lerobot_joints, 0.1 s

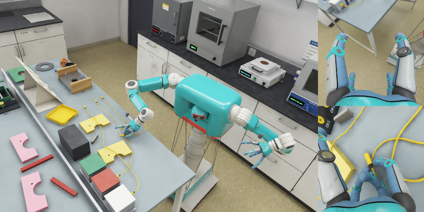R joints 66 54 -66 115 -144 96 99, 533 -268 16, 60 -32 -74, -65 34 -68, 67, tips 0 -98 105, 15 0 123, 0 -17 79, -15 0 123. L joints -26 57 71 127 -57 94 -89, 240 447 188, 51 -59 -62, -43 -80 41, 126, tips 0 73 123, 73 0 123, 0 -73 123, -73 0 123. Torso joints 368. Base. Camera 1316 645 1214, -61 -50 -61, -68 73 8
{"right_j1.pos": 65.8, "right_j2.pos": 54.2, "right_j3.pos": -66.0, "right_j4.pos": 115.4, "right_j5.pos": -143.9, "right_j6.pos": 96.4, "right_j7.pos": 99.1, "right_grip.pos": 54, "right_thumb_x.pos": 0.0, "right_thumb_y.pos": -98.0, "right_thumb_z.pos": 105.5, "right_index_x.pos": 15.1, "right_index_y.pos": 0.0, "right_index_z.pos": 123.3, "right_middle_x.pos": 0.0, "right_middle_y.pos": -17.1, "right_middle_z.pos": 79.1, "right_ring_x.pos": -14.9, "right_ring_y.pos": 0.0, "right_ring_z.pos": 122.9, "left_j1.pos": -25.8, "left_j2.pos": 57.3, "left_j3.pos": 70.6, "left_j4.pos": 126.9, "left_j5.pos": -57.1, "left_j6.pos": 94.3, "left_j7.pos": -88.9, "left_grip.pos": 100, "left_thumb_x.pos": 0.0, "left_thumb_y.pos": 72.7, "left_thumb_z.pos": 123.1, "left_index_x.pos": 72.8, "left_index_y.pos": 0.0, "left_index_z.pos": 123.1, "left_middle_x.pos": 0.0, "left_middle_y.pos": -72.8, "left_middle_z.pos": 123.1, "left_ring_x.pos": -72.8, "left_ring_y.pos": 0.0, "left_ring_z.pos": 123.1, "t1.pos": 368.4, "forward.pos": 0.0, "left.pos": 0.0, "turn_left.pos": 0.0}

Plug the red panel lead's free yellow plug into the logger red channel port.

{"right_j1.pos": 65.7, "right_j2.pos": 54.1, "right_j3.pos": -66.1, "right_j4.pos": 115.2, "right_j5.pos": -144.0, "right_j6.pos": 96.3, "right_j7.pos": 99.1, "right_grip.pos": 53, "right_thumb_x.pos": 0.0, "right_thumb_y.pos": -98.0, "right_thumb_z.pos": 105.5, "right_index_x.pos": 15.5, "right_index_y.pos": 0.0, "right_index_z.pos": 123.3, "right_middle_x.pos": 0.0, "right_middle_y.pos": -17.1, "right_middle_z.pos": 79.0, "right_ring_x.pos": -15.0, "right_ring_y.pos": 0.0, "right_ring_z.pos": 122.9, "left_j1.pos": -25.8, "left_j2.pos": 57.3, "left_j3.pos": 70.6, "left_j4.pos": 126.9, "left_j5.pos": -57.1, "left_j6.pos": 94.3, "left_j7.pos": -88.9, "left_grip.pos": 100, "left_thumb_x.pos": 0.0, "left_thumb_y.pos": 72.7, "left_thumb_z.pos": 123.1, "left_index_x.pos": 72.8, "left_index_y.pos": 0.0, "left_index_z.pos": 123.1, "left_middle_x.pos": 0.0, "left_middle_y.pos": -72.8, "left_middle_z.pos": 123.1, "left_ring_x.pos": -72.8, "left_ring_y.pos": 0.0, "left_ring_z.pos": 123.1, "t1.pos": 368.5, "forward.pos": 0.0, "left.pos": 0.0, "turn_left.pos": 0.0}
